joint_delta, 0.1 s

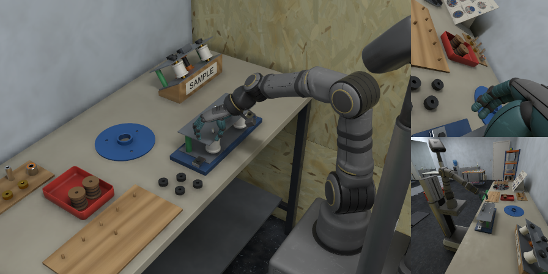R joints 47 2 32 116 55 39 -87, 495 -4 131, 18 6 -98, 81 56 18, 38, tips 13 14 104, 20 65 105, 5 65 105. Torso joints 479. Base. Camera -183 929 1012, 47 -64 -61, -81 -58 -2

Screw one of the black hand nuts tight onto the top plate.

R426598533462360525509499t500500500i500500500m500500500 B500500500
